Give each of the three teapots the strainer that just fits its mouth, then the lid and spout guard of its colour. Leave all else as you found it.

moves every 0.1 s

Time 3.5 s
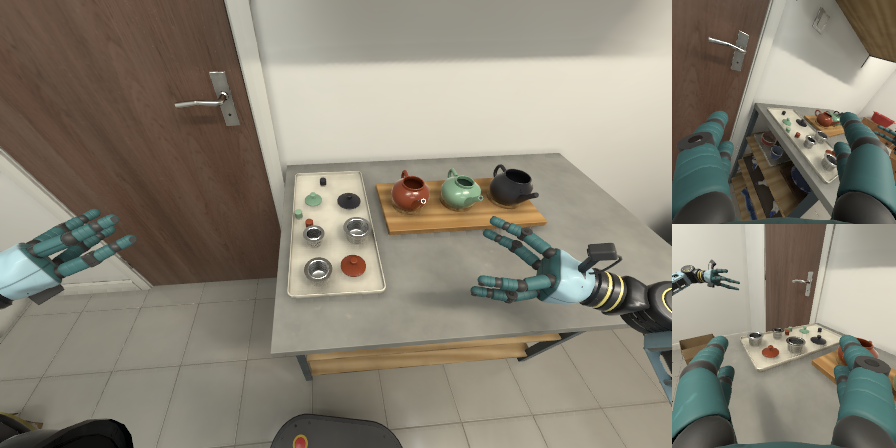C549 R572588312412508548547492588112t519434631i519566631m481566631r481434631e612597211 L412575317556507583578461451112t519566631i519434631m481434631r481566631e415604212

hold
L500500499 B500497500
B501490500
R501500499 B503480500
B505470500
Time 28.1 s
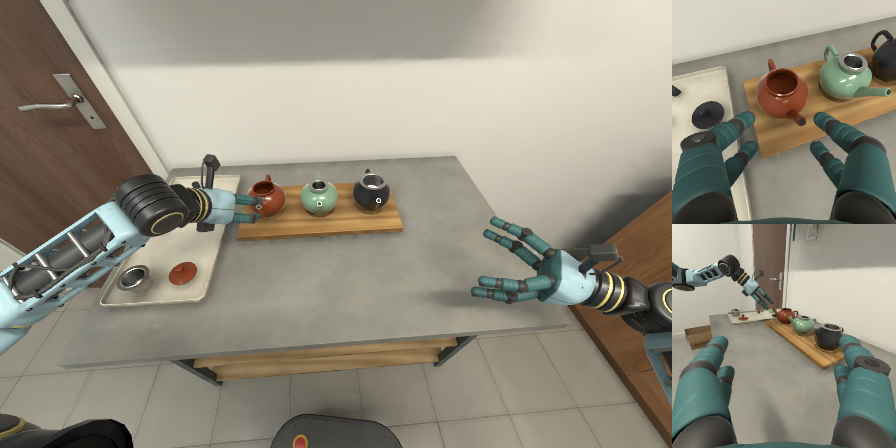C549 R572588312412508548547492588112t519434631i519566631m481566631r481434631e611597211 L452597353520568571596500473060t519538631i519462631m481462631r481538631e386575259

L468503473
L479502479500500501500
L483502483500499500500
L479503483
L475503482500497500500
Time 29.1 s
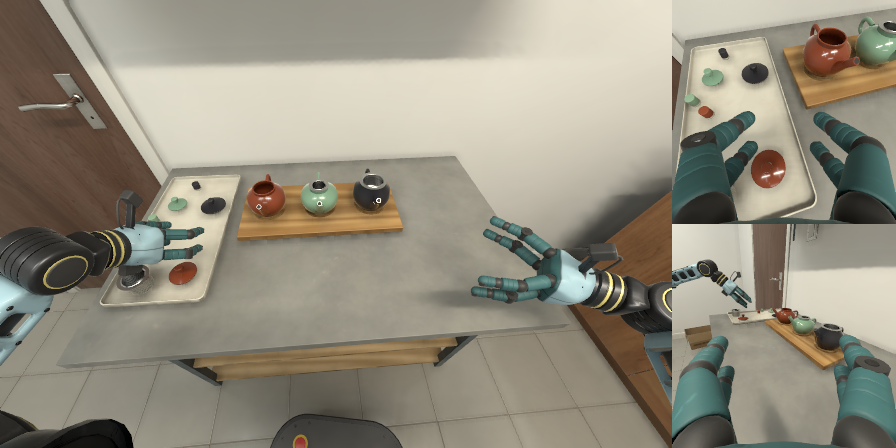C549 R572588312412508548547492588112t519434631i519566631m481566631r481434631e612597211 L422600331515568572598500480060t519538631i519462631m481462631r481538631e390584222

L439511457499495501500e537514444
L442511460499495501500e537514455
L448513465e533512466
L458514473500497500500e529514479
L469515482e524516490
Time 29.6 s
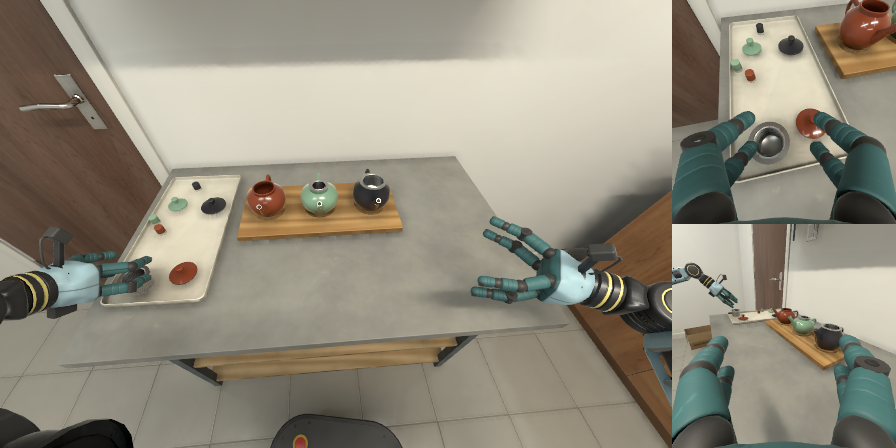C548 R572588312412508548547492588112t519434631i519566631m481566631r481434631e612597211 L400605316510568572599501485060t519538631i519462631m481462631r481538631e404589204

L481511490500498500500e516514497
hold
hold
hold
hold
hold
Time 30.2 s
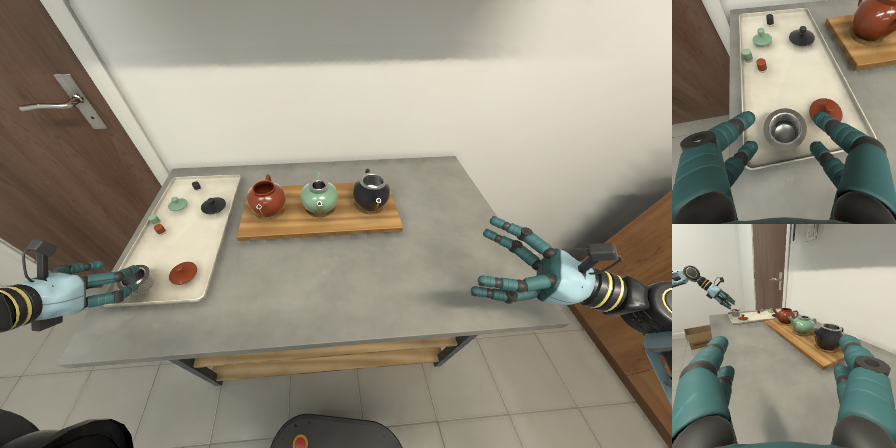C549 R572588312412508548547492588112t519434631i519566631m481566631r481434631e612597211 L395608314509568572599501487060t519538631i519462631m481462631r481538631e408593203

hold
L501500500
hold
L501500500
L501499500
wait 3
L501510505
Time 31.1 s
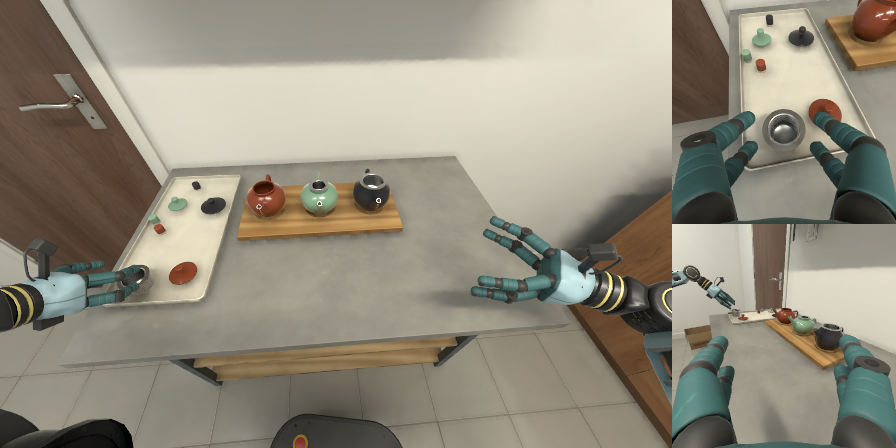C549 R572588312412508548547492588112t519434631i519566631m481566631r481434631e612597211 L396608314509568573599501487060t519538631i519462631m481462631r481538631e408593203

L502520511500500499500
L502527517
L502527519t500494500i500506500m500506500r500494500
L502521517t500498500i500503500m500503500r500497500
L502514513t500494499i500510499m500510499r500490499
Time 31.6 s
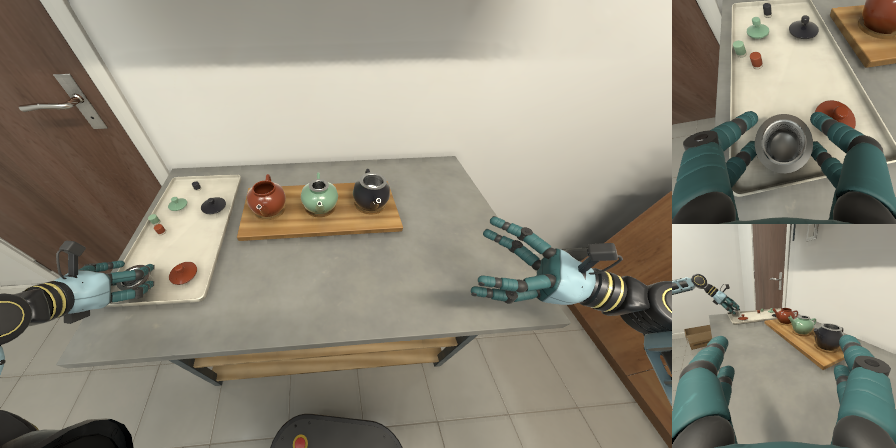C549 R572588312412508548547492588112t519434631i519566631m481566631r481434631e612597211 L396617321510568572599500487053t519535631i519466631m481465631r481535631e407595207

Lt500495500i500505500m500505500r500495500
L501503503t500495500i500505500m500505500r500495500
Lt500495500i500503500m500503500r500497500
L500500500i500506499m500507499r500493499
Lt500493499i500513497m500514497r500486497
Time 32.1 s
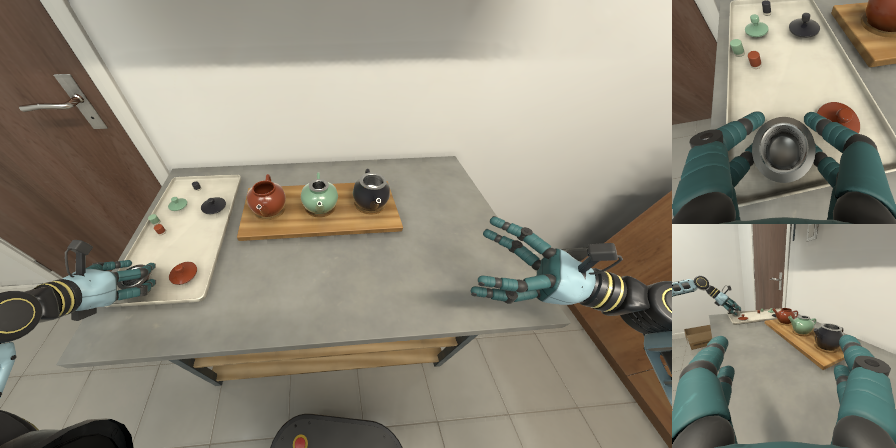C549 R572588312412508548547492588112t519434631i519566631m481566631r481434631e612597211 L397618322510568572599500487038t519528631i519474631m481471631r481529631e406595209

Lt500491498i500517495m500519495r500481495
L501498500t500501501i500497501m500502500r500499500
L504489503r500499500
L510478508i500489503r500498500
L521470517500502500500t500502500m500503500
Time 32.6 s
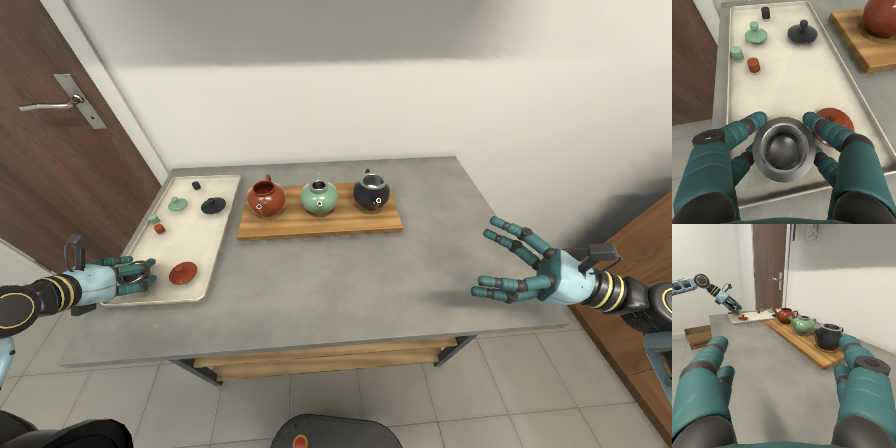C549 R572588312412508548547492588112t519434631i519566631m481566631r481434631e612597211 L398615323510568572599500487037t519527631i519474631m481470631r481530631e406595210

L533466525500503500500r500496500
L542467533500504500500m500504500
L548469536500504500500
L550472538501504500500m500505499r500495499e473488551
L551475539501505500500
